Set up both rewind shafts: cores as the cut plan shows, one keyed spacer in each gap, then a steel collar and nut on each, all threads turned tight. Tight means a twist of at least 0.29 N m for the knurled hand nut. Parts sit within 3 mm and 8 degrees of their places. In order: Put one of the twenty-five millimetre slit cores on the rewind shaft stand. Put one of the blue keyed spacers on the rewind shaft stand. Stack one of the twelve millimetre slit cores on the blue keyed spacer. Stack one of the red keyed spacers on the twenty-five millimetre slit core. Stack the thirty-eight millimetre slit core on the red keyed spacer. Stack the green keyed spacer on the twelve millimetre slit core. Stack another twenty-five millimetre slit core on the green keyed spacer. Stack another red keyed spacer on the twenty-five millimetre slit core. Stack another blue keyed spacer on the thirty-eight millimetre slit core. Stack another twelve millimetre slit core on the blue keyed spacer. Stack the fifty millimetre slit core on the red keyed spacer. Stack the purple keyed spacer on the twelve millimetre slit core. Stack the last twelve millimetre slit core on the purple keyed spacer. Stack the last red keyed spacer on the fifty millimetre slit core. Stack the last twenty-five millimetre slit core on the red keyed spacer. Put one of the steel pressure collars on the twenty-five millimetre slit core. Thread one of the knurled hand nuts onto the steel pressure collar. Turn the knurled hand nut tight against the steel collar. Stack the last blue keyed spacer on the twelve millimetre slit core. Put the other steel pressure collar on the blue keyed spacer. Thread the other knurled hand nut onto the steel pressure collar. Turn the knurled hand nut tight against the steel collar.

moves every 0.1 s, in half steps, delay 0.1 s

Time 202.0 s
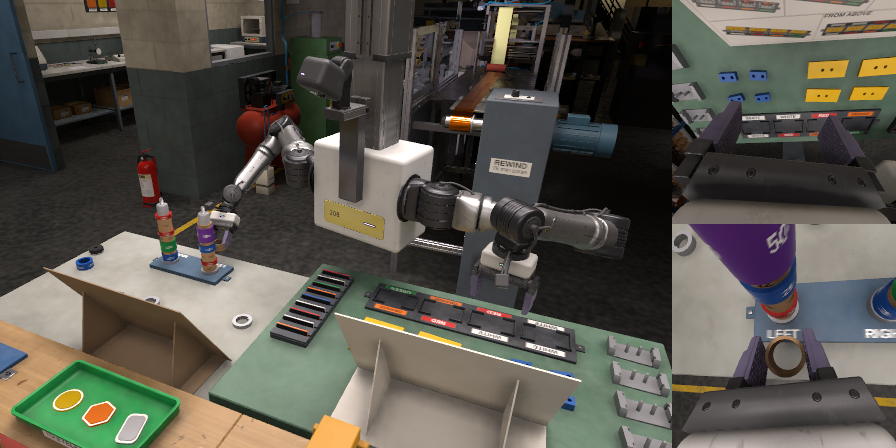C527 R399698602483571432403500525044e454622683 L587644442500600500420500560094e654624481

R456398495500476500500
R451400496500476500500e487502498
R449402495497476500500
R445404494497474500500
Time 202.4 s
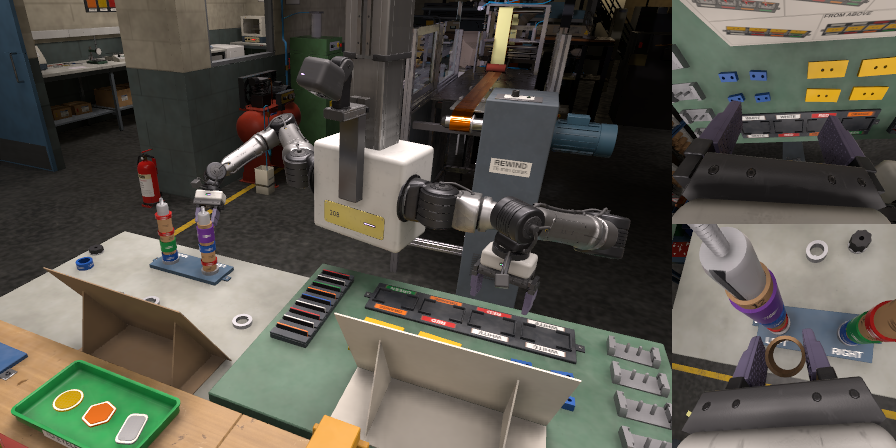C527 R391678602494572430400500509044e454619683 L587644442500600500420500560094e654624481

R440406494498472499500
R435410495500472500500
R429416495500470500500
R425424495500470500500
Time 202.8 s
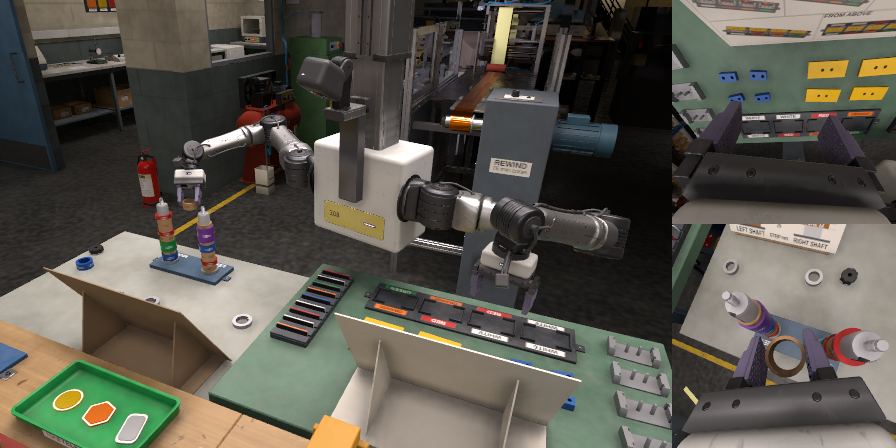C527 R378659601507571430401500490044e444619680 L587644442500600500420500560094e654625481

R418438494500470500500
R418456494499474502500
R432488495499482502500
R454512496500490500500
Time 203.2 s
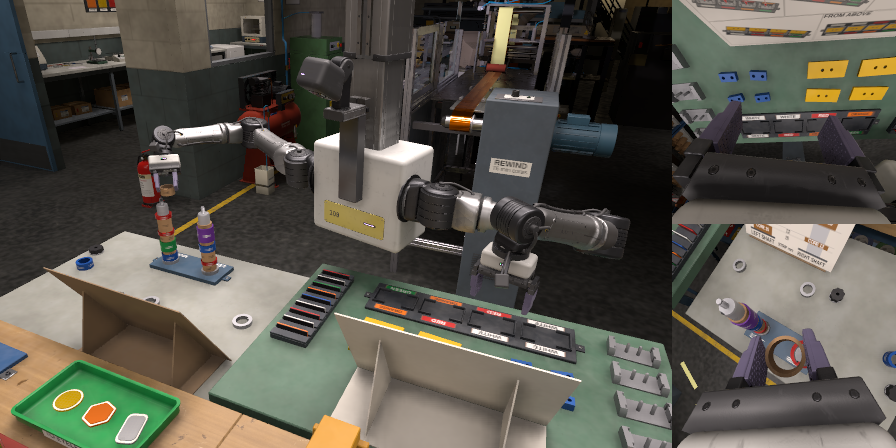C527 R362648600521571433405500470044e426619671 L587644442500600500420500560094e654625481

R477518498
R491510499500498500500
hold
hold
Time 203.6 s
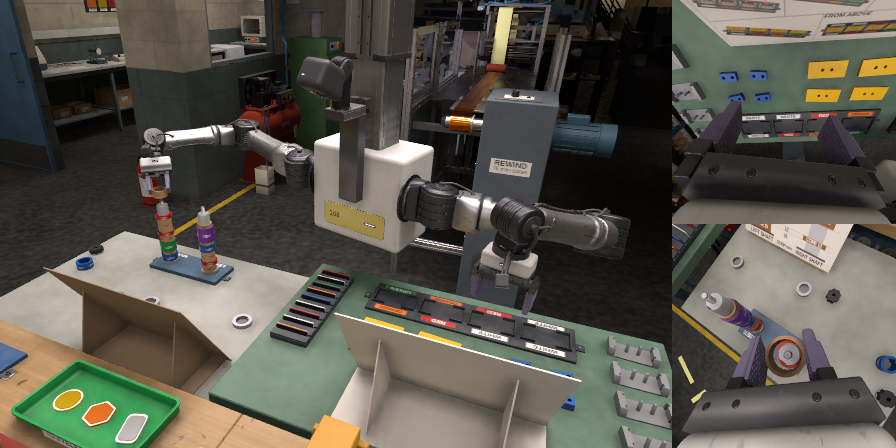C527 R358650599523571433406500467044e420620667 L587644442500600500420500560094e654625481

R500514500
R500526500e503508502
R502534501e503508502
R500532500e502506501
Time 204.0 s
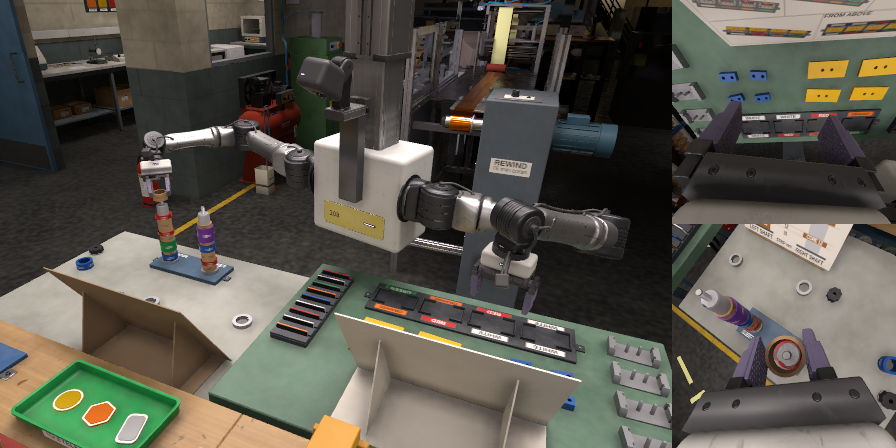C527 R358654599523571433406500467044e420621667 L587644442500600500420500560094e654625481

R499526502e500502500
R497518500e500502500
R500516500
R500518500
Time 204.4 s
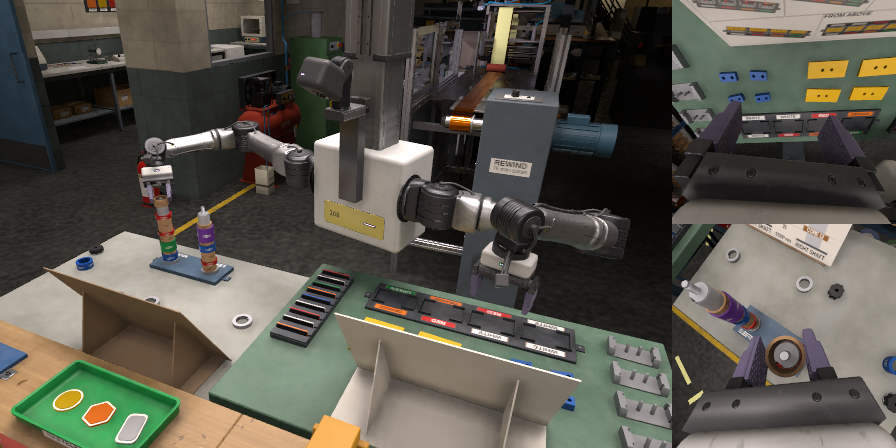C527 R358659599523571433406500467044e420622667 L587644442500600500420500560094e654625481

R500530500
R500538500
R500532500
R498520499500500500520
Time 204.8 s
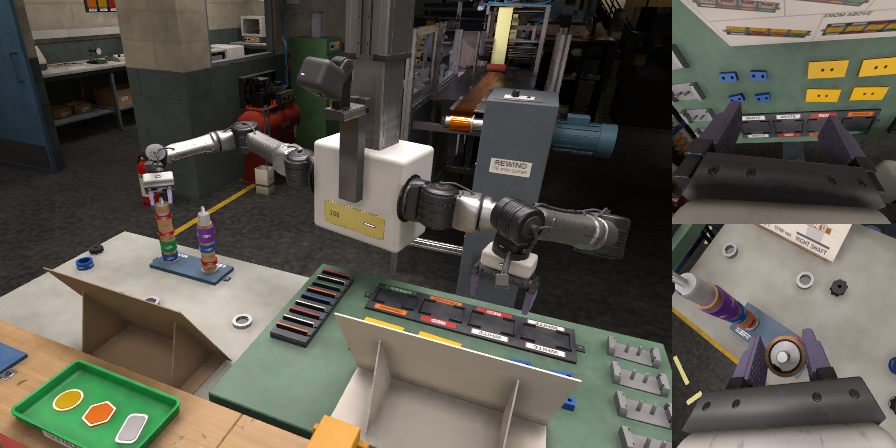C527 R358665599523571433406500467044e419622667 L587644442500600500420500560094e654624481

R500508500
hold
hold
hold
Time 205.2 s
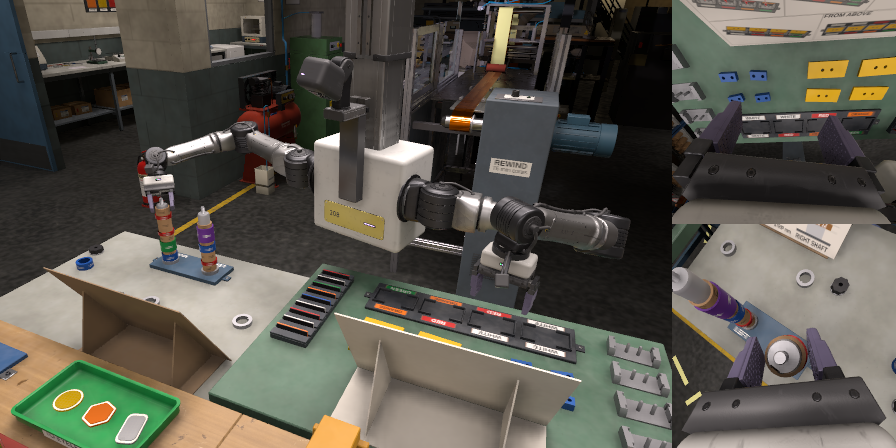C527 R358667599523571433406500467057e419622667 L587644442500600500420500560094e654624481

hold
hold
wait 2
R491486526
R480470552
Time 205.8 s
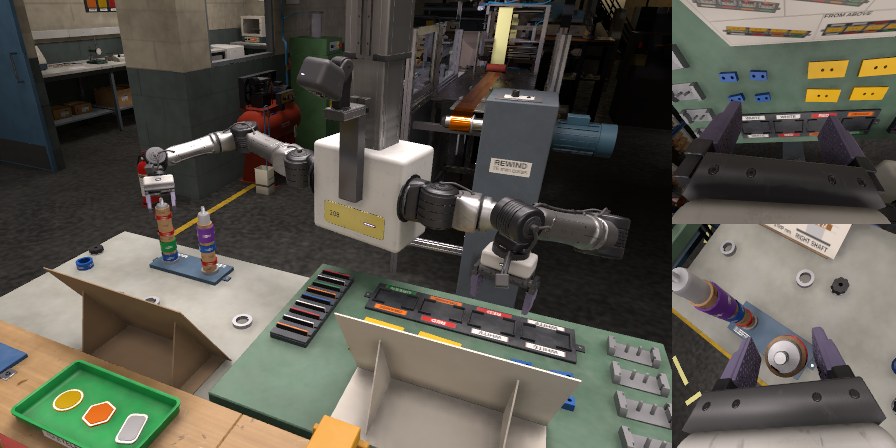C527 R358666600524571433406500467064e419622667 L587644442500600500420500560094e654624481

R464460570500504500500
R450460565502506501500
R426476530506512502500
R406496486509520501508
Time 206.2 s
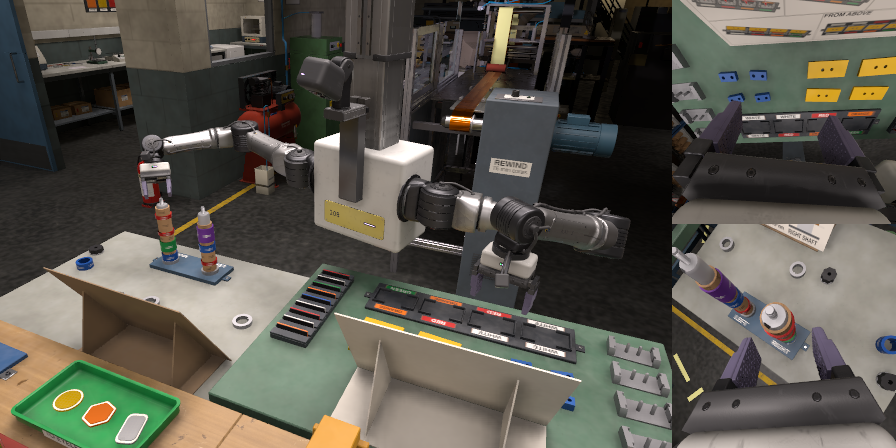C527 R349659613521571433405500470064e419621667 L587644443500600500420500560094e654624481

R403514449509526501500
R416526429510528503500
R438536415513530502500
R458542405513530502500
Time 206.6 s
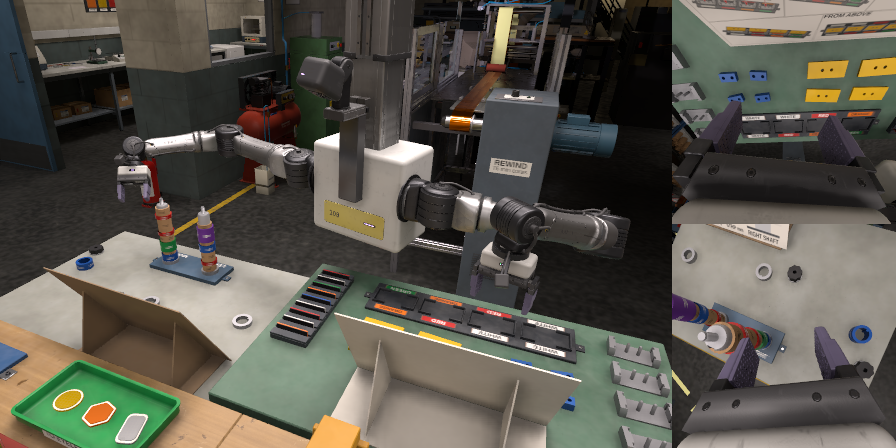C527 R331662602509576436401500487072e407623656 L587644442500600500420500560094e654624481

R475544398512530501500
R487546396512530501500
R498548397510530500500
R507548399510528500500
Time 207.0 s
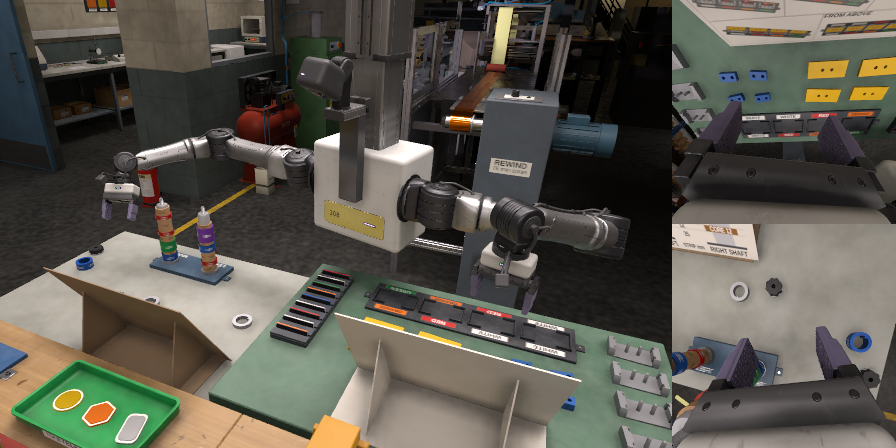C527 R327670582496581442400500508072e401624649 L587644442500600500420500560094e654624481

R514550399510528500500
R520548401510528500500
R528550407510528497500
R538552414510526497500
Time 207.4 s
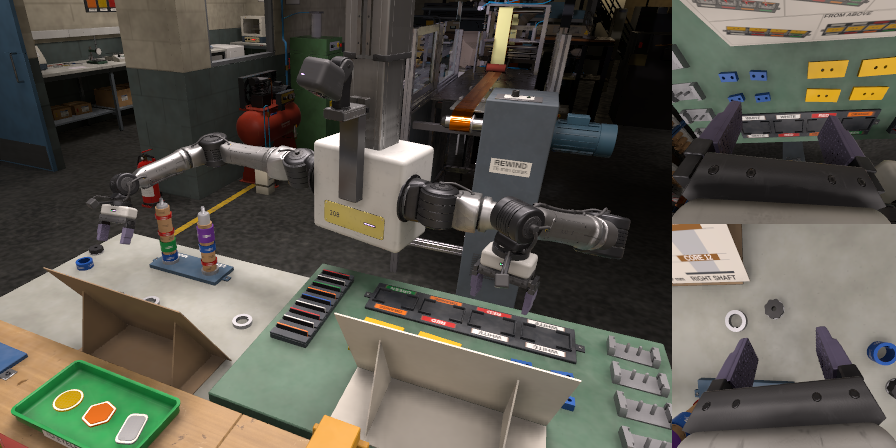C527 R330681562485585450404500527072e396627642 L587644442500600500420500560094e654624481

R551556423510526497500
R564556436508524496500
R578556451506522495500
R583558464505520496500
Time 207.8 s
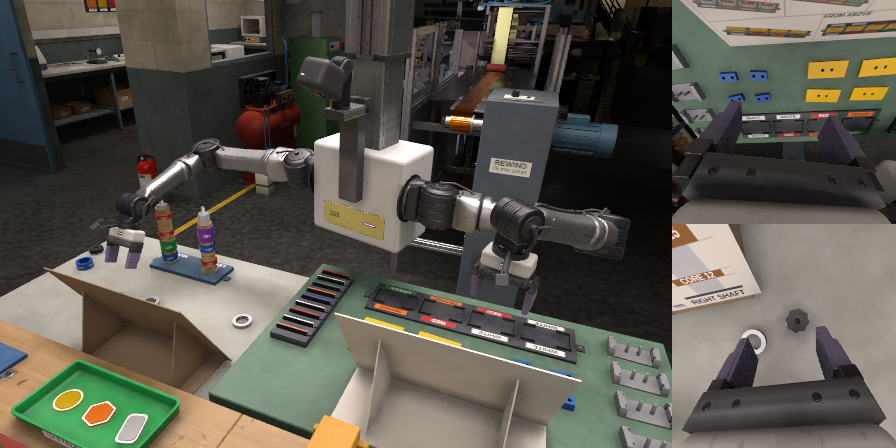C527 R341692547480589459410500544072e392631635 L587644442500600500420500560094e654624481

R579566473505516496500e492508487
R566572477505512496500
R540566482503508500500
R520556490501506498500
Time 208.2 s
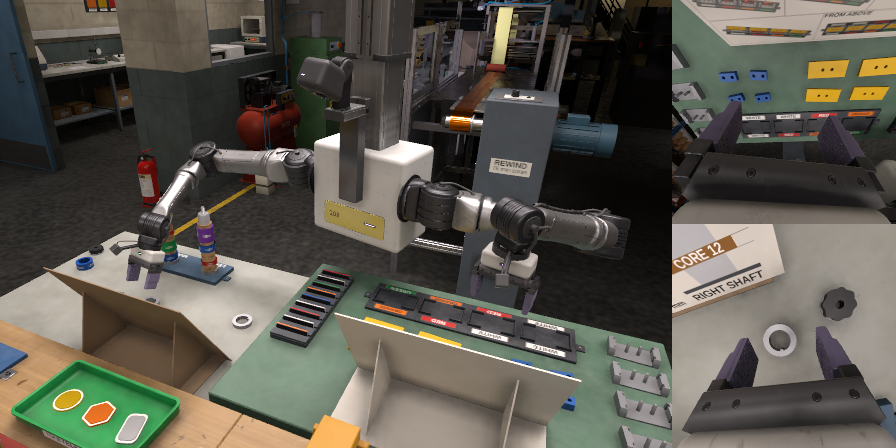C527 R356705542477590464415500553072e391633631 L587644442500600500420500560094e654625481

R506534495
hold
hold
hold
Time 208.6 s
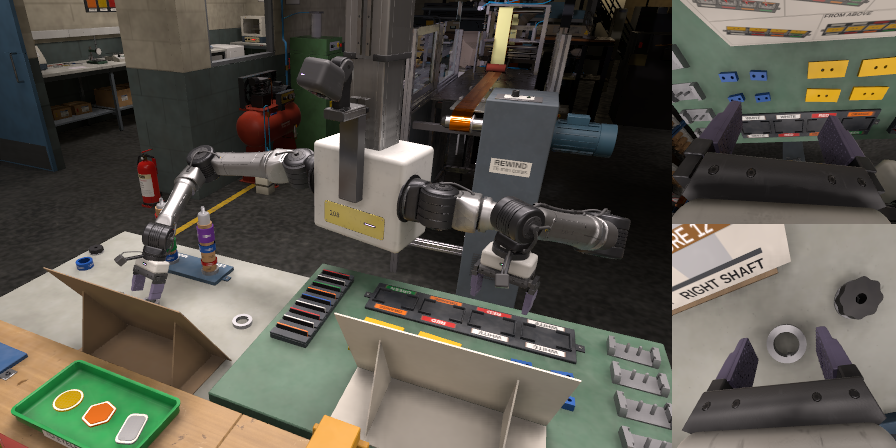C527 R358711541477591465416500555072e390636628 L587644442500600500420500560094e654625481

hold
hold
R499500502
hold
R499500502
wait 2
R498510499500500500497
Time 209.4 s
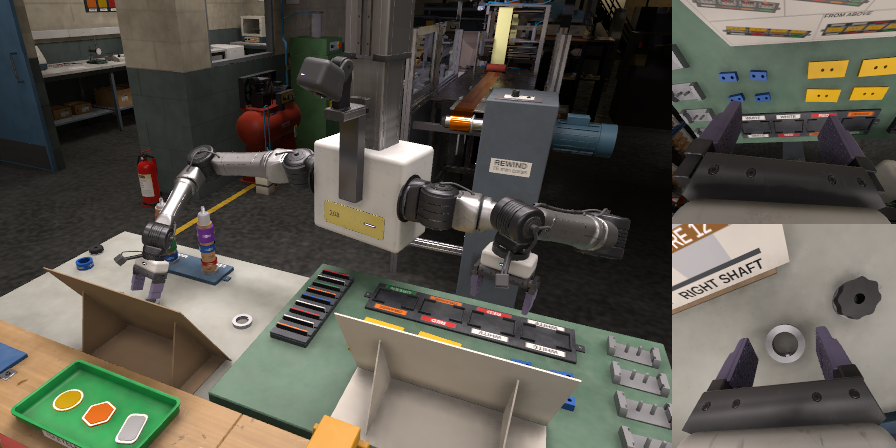C527 R357711541477591465416500555072e390636629 L587644442500600500420500560094e654625481

R500522497
R501530496
R501530496 L500500500
R498526496
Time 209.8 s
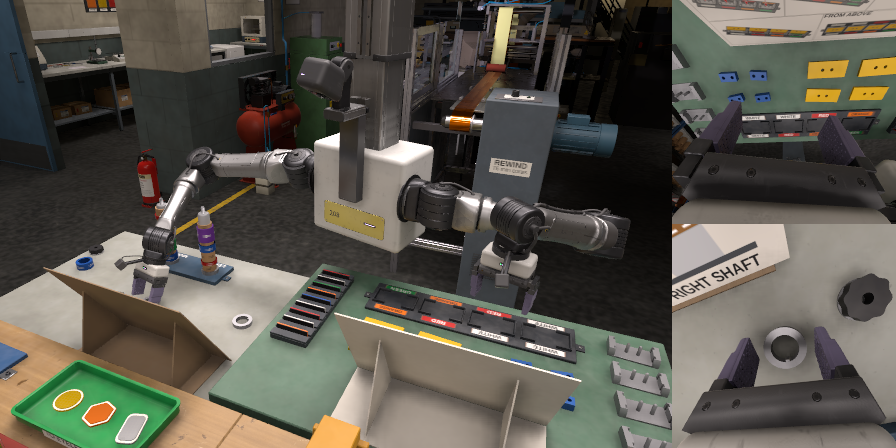C527 R357716540477591465416500555069e389637627 L587644442500600500420500560094e654625481

R497520498
R498512499
hold
hold
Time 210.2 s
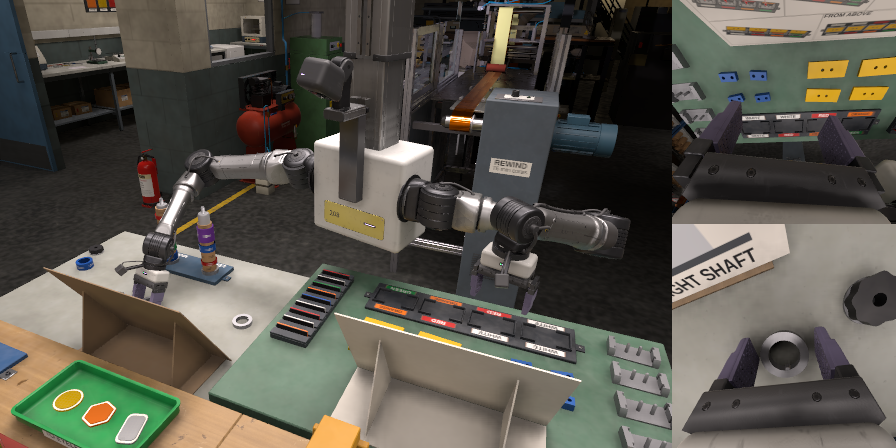C527 R357719540477591465416500555069e389639625 L587644442500600500420500560094e654625481

R500498500500500500477
hold
hold
hold
hold
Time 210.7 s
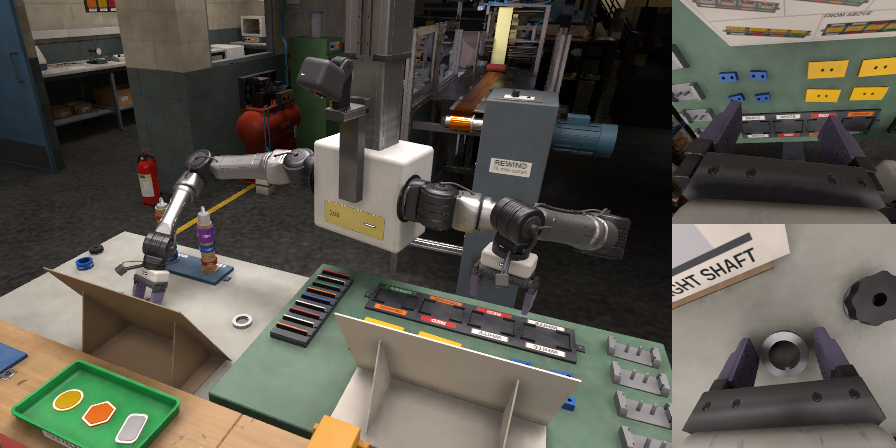C527 R357719540477591465416500555065e389639625 L587644442500600500420500560094e654625481

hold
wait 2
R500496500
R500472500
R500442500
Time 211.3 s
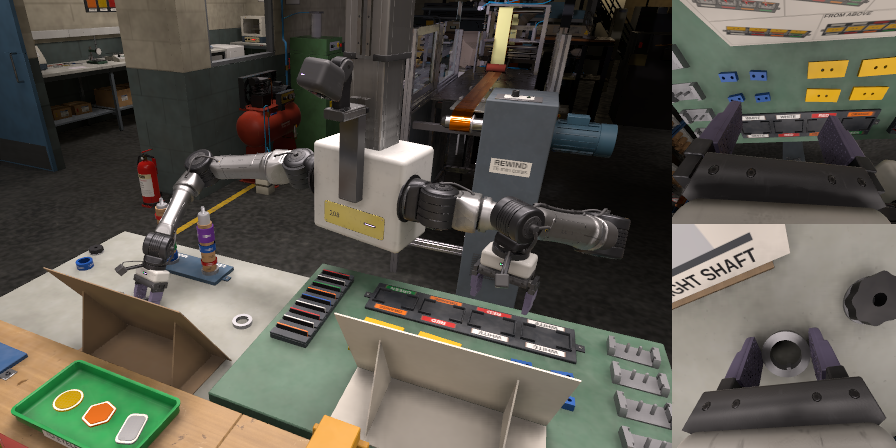C527 R357719540477591465416500555057e389639625 L587644442500600500420500560094e654625481

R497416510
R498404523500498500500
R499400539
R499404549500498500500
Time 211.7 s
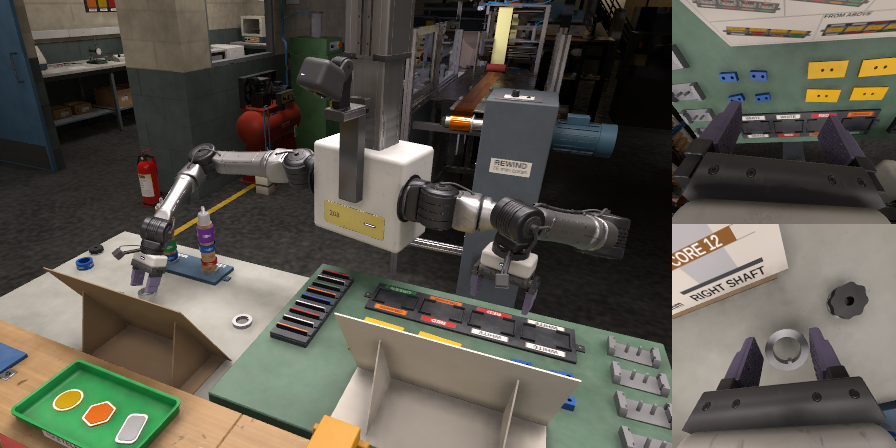C527 R357704542477591464416500554058e391633632 L587644442500600500420500560094e654625481

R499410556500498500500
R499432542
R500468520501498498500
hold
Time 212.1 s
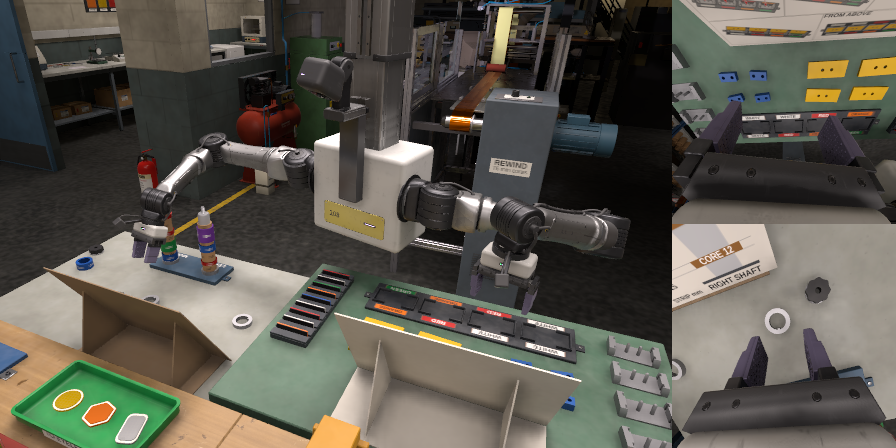C527 R357686552477590464415500553046e397627643 L587644443500600500420500560094e654625481

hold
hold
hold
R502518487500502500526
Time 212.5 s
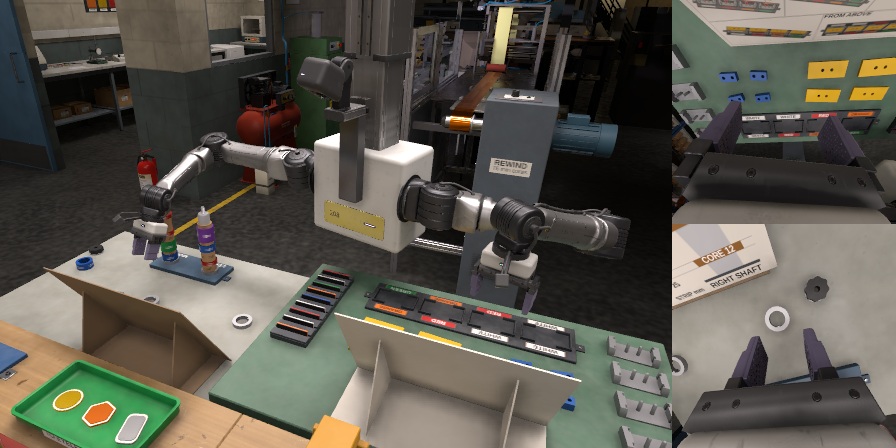C527 R357685552478591464415500553046e397627643 L587644442500600500420500560094e654625481

R504540471500506500500
R505564462500508500500
R504576464500508500500
R503582472
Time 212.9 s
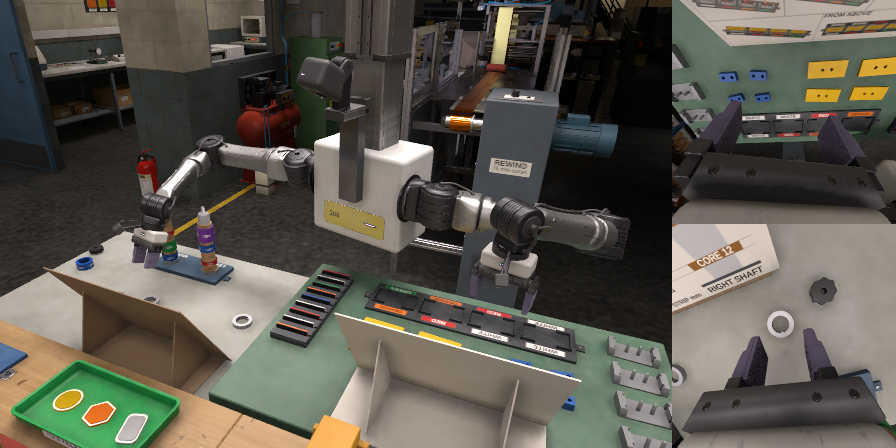C527 R357692548477591465417500555050e394629638 L587644442500600500420500560094e654625481

R500580480
R498566489
R498548493499502502500
R497524498
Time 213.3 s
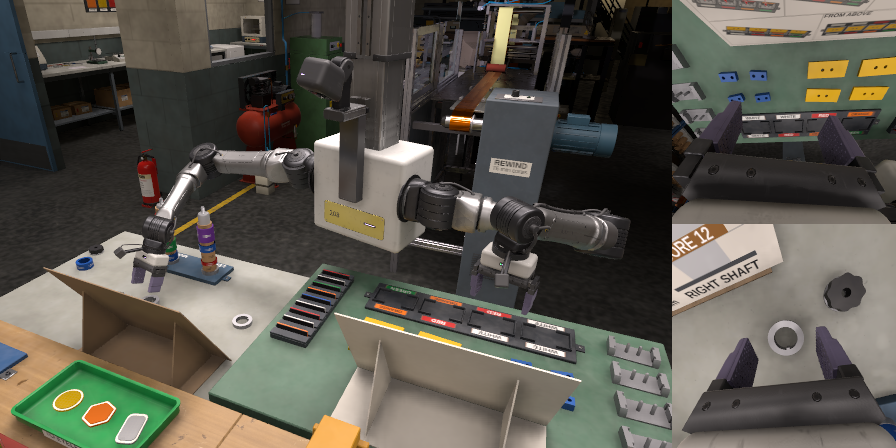C527 R358708543476591466418500557072e391635631 L587644442500600500420500560094e654625481

R498510499500500500500
hold
hold
R500512497500500500497
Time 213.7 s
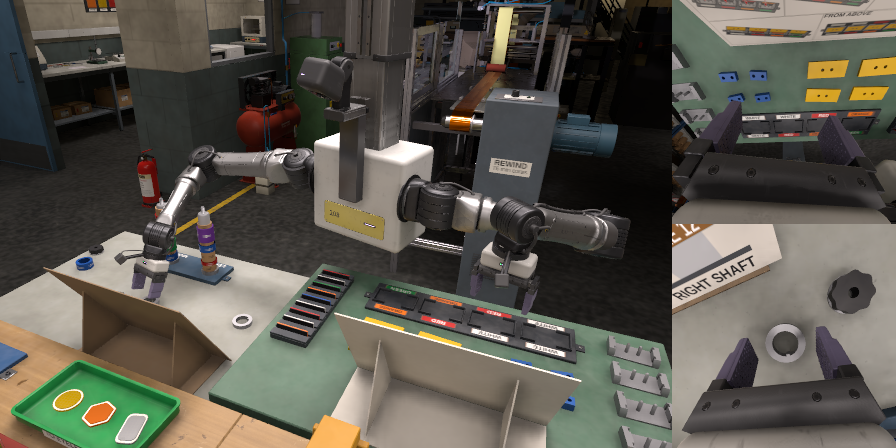C527 R357711543476591465418500557072e390636630 L587644442500600500420500560094e654625481

R500524497500502500500
R498532496
R498530496500502500500
R498526496
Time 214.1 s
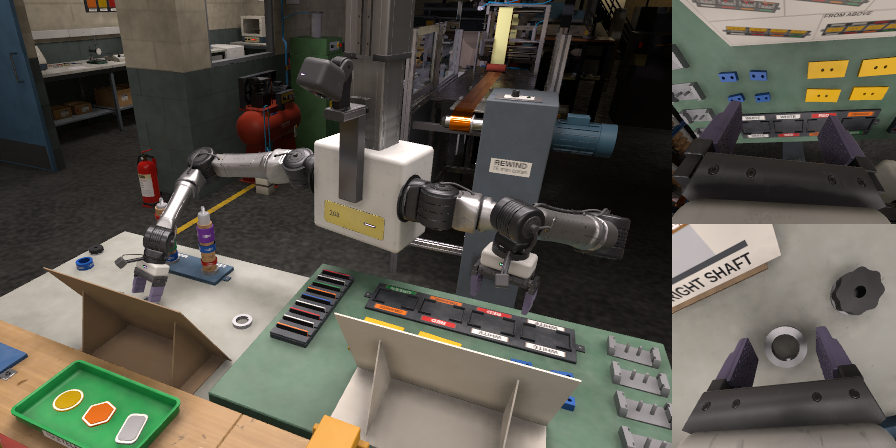C527 R357715542476591466419500558070e390638628 L587644442500600500420500560094e654625481

R500520497
R498510499
R500504500
hold
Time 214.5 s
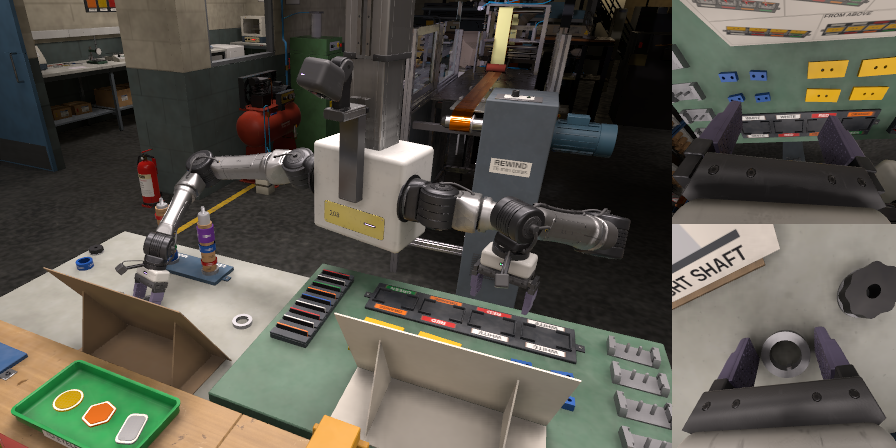C527 R357720541476591466419500558069e389640626 L587644442500600500420500560094e654625481

R500500500500500500473
hold
hold
hold
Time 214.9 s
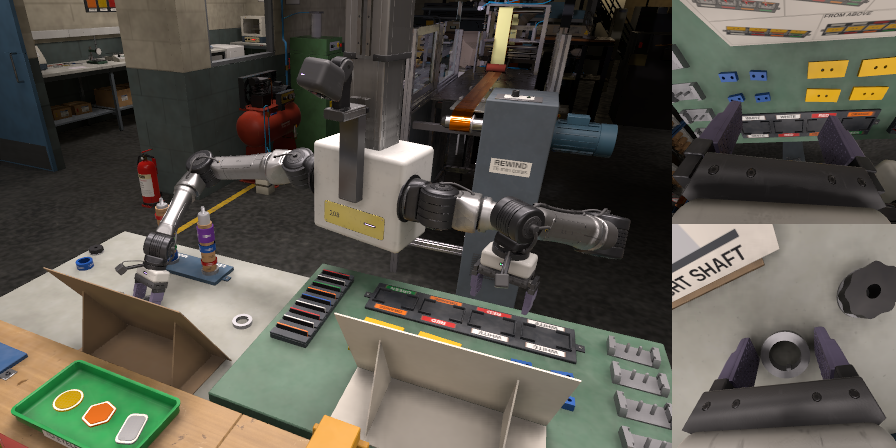C527 R357720541476591466419500558064e389640626 L587644442500600500420500560094e654625481

hold
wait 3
R500496500
R500476500
R499450502
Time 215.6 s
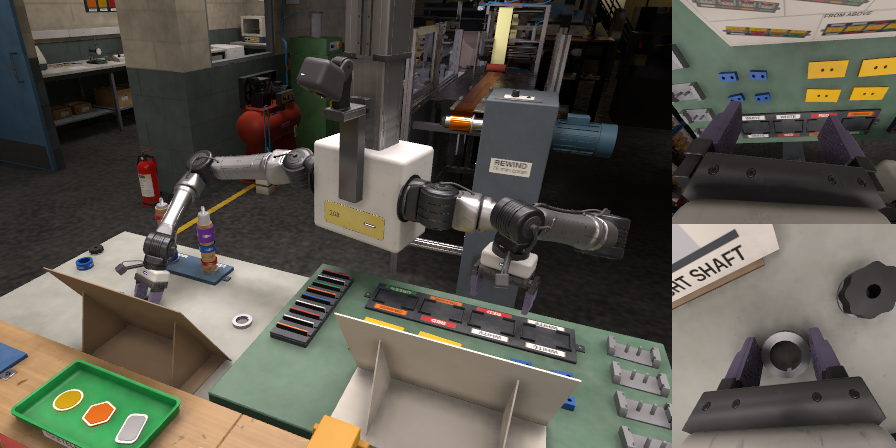C527 R357720541476591466419500558057e389640626 L587644442500600500420500560094e654625481

R500422507
R498406516
R499400532500498500500
R498402543500496500500
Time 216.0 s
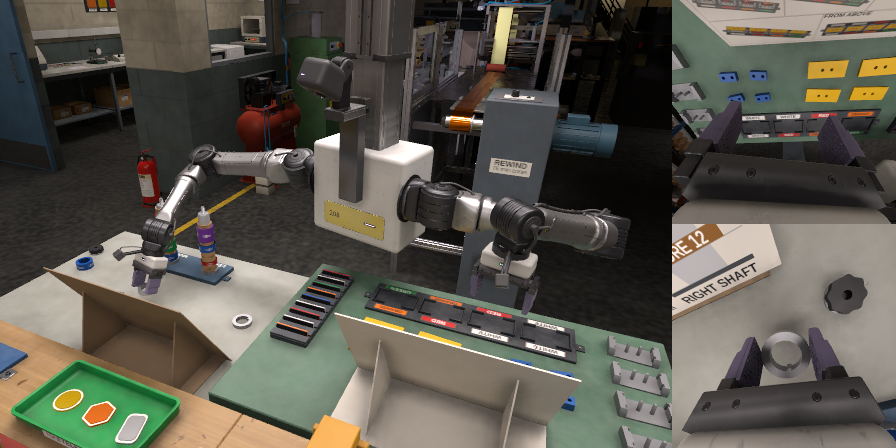C527 R357706543475591466419500559057e391635632 L587644442500600500420500560094e654625481

R498404553500494500500
R499406556
R499408559500496500500
R500410562500496500500
